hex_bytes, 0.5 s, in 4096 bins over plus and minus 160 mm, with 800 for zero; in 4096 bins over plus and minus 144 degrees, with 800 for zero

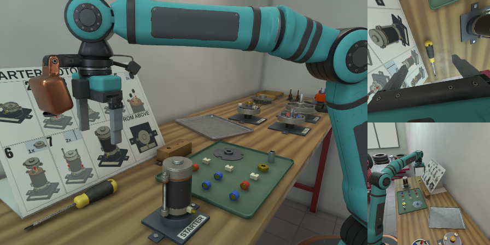R -177 182 522, -1 100 -1, 77 0 -64, 110. Camera 339, 1 29 96, 100 -3 0

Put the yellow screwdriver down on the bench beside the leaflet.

7FF801800800800800000
